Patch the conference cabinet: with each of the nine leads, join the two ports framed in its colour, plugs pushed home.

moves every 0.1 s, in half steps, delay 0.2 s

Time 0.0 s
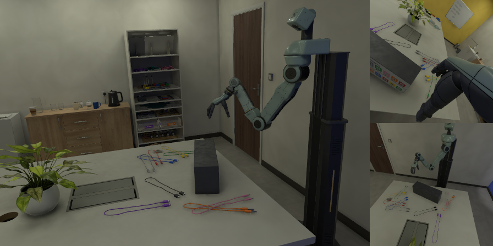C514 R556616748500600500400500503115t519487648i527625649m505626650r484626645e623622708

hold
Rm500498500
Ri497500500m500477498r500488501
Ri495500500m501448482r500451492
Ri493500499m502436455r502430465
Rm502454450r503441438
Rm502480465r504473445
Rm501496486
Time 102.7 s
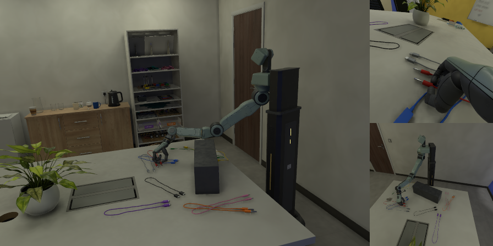C514 R445701742509593465403500475006t522538628i524575631m508553590r487548580e554649770

R502500493
R502500493i500499500
Rt501499501
R501502498
Rt501500501
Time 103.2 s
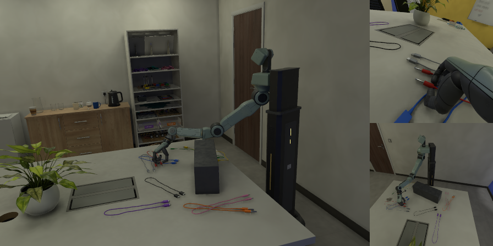C514 R445701740509593465403500475009t522536629i524575631m508553590r487548580e554649770

hold
hold
Rt500501500
hold
hold
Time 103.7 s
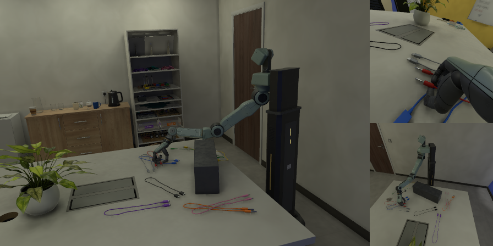C514 R445701740509593465403500475008t523537629i524575631m508553590r487548580e554649770

hold
R500502500
Ri500498500
Rt500504500i501495500
hold
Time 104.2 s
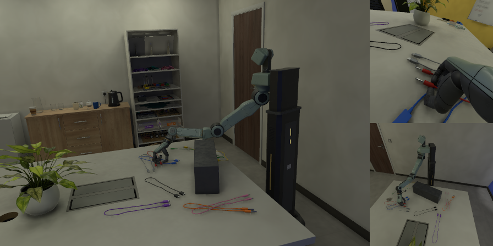C514 R445701740509593465403500475008t523537629i524575631m508553590r487548580e554649770

Ri501495500
Rt500503500i499500500
Rt499503500i499501500
Rt499503500
Rt499504500
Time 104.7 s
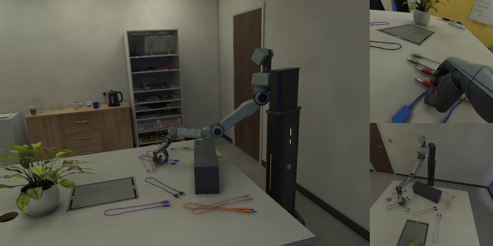C514 R445701740509593465403500475002t523541629i524571631m508553590r487548580e554649770

R498504501t500504500
Rt500504500
R500502500t500501499i501497499m500500499r500500499
Rt500504497i501494497m500499496r500500497
R500504500t501506496i502491496r500500496
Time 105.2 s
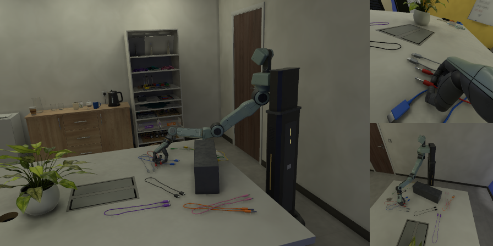C514 R445701740509593465403500475000t522544629i524572631m508553590r487548580e554649770

Rm500500496
Rm500500496r500500496
Rm500500496
Rm500500496r500500497
Rm500500496r500501497
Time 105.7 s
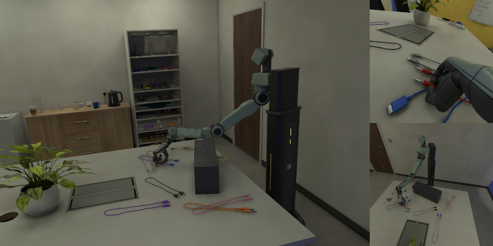C514 R445701740509593465403500475000t523544628i525570630m508552583r487548574e554649770

hold
Rm500500496r500501497
hold
Rm500501498r500501497
R500496500t501510495i501490495
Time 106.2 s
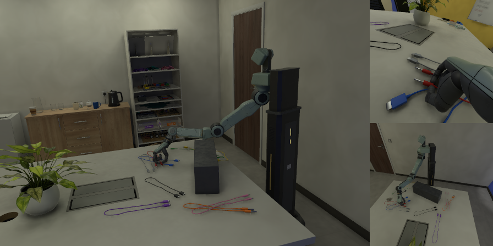C514 R445701740509593465403500475000t523544628i525570630m508552577r487550570e554649770

R500488500t501512494i501489494m500501499r500502499
R500476500r500501499
R500466500i502488494
R500462500
R500464500
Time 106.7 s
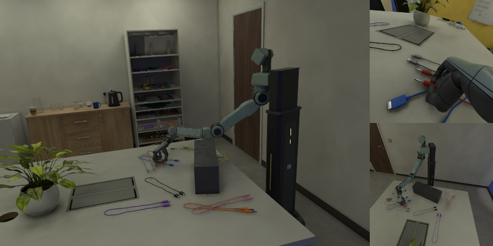C514 R445697740509593465403500475000t522544628i524570630m508554576r487551568e554649770

R500468500
R500474500
R500484500
R500494500
hold
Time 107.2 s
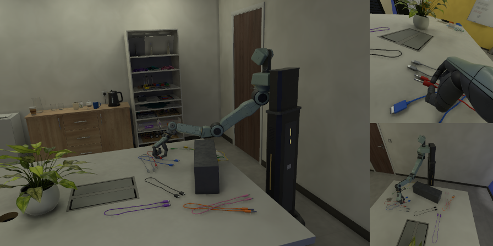C514 R445689740509593465403500475000t522544628i524569630m508554576r487551567e553648770

hold
hold
R500494500
R500488500e502490499
R500480500e502480499
R500472500e502470499
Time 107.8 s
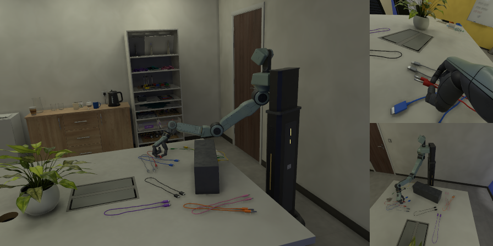C514 R445687740509593465403500475000t522544628i524569630m508554576r487551567e553647770

R500466500e502466499
R500458500e500464500
R500454500e500464500
R500460500e500464500
R502462499e502464499
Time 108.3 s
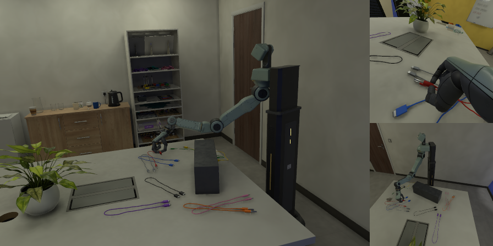C514 R445677740509593465403500475000t522544628i524569630m508554576r487551567e553638770

R502462499e502462499
R500460500e500460500
R501460502e500462500
R501462502e500464500
R500466500e502464499
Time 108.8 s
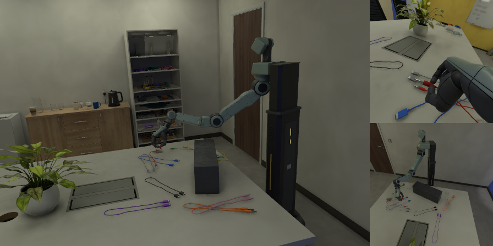C514 R445666740509593465403500475000t522544628i524569630m508554576r487551567e553628770

R500464500e502462499
R500460500e500462500
R500464500e500464500
R500464500e502464499
R500462500e502464499
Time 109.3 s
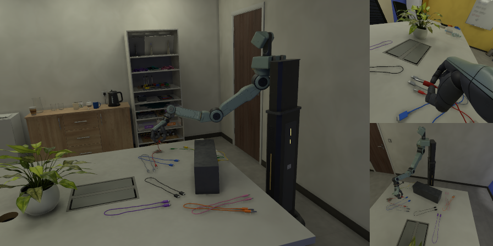C514 R445655740509593465403500475000t522544628i524569630m508554576r487551567e553617770

R500462500e502464499
R500466500e502464499
R500466500e502464499
R500464500e502464499
R500462500e502464499
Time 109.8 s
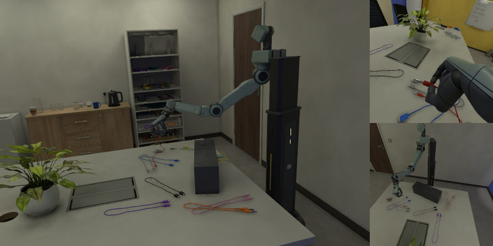C514 R445645740509593465403500475000t522544628i524569630m508554576r487551567e553607770

R500462500e502464499
R500462500e502464499
R500462500e502464499
R501464502e502464499
R501466502e502464499
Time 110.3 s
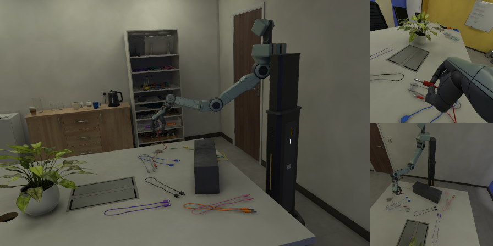C514 R445636740509593465403500475000t522544628i524569630m508554576r487551567e553597770

R502464499e502464499
R502462499e502464499
R500460500e500462500
R500464500e500462500
R500462500e502462499
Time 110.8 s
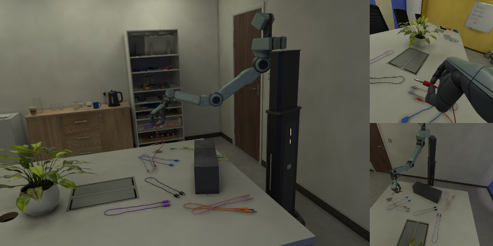C514 R445624740509593465403500475000t522544628i524569630m508554576r487551567e553587770

R500460500e502462499
R500462500e500462500
R500464500e502464499
R500464500e502464499
R500470500e502464499
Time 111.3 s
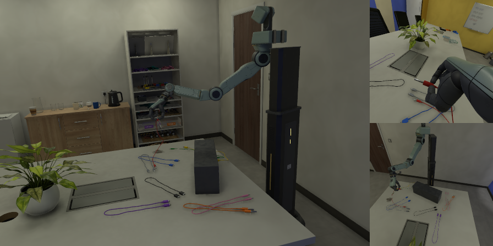C514 R445615740509593465403500475000t522544628i524569630m508554576r487551567e553576770

R500478500e502468499
R502486499e502480499
R502492501e502494499
Re502500499
hold
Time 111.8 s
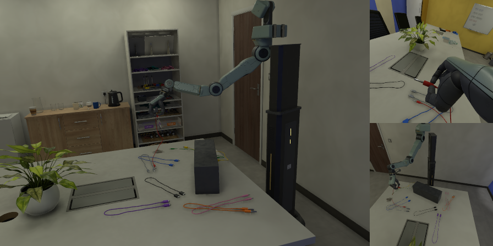C514 R445610740509593465403500475000t522544628i524569630m508554576r487551567e553569770

hold
hold
hold
R497492511498502501500
R495484525498506501500
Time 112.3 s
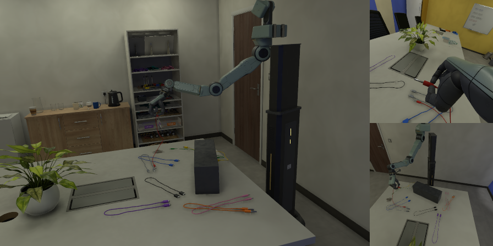C514 R445610740509593465403500475000t522544628i524569630m508554576r487551567e553570770

R494470543496510499500
R492460559493514498500
R491454569494520500500
R491450574494526500500
R490450572496530499500
